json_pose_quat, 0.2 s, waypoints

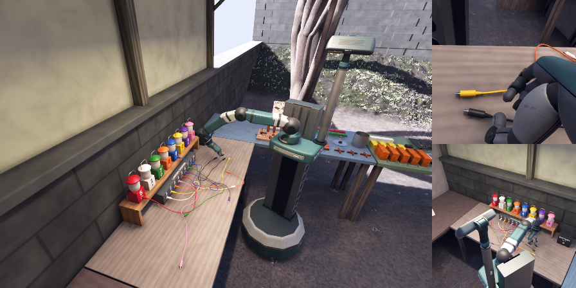R 234 -463 826, -47 1 -88, 17 98 -8, 10, tips 18 29 106, 17 65 108, 6 43 74. Base. Camera 1326 435 1752, -65 -56 -51, -66 75 2
{"arm": {"position": [0.234, -0.463, 0.826], "rotation": [0.240, -0.091, -0.966, 0.020], "gripper": 0.010, "thumb": [0.018, 0.029, 0.106], "index": [0.017, 0.065, 0.108], "middle": [0.006, 0.043, 0.074]}, "base": [0.000, 0.000, 0.000]}

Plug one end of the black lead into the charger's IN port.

{"arm": {"position": [0.240, -0.457, 0.807], "rotation": [0.208, -0.028, -0.978, -0.006], "gripper": 0.011, "index": [0.017, 0.066, 0.107]}}
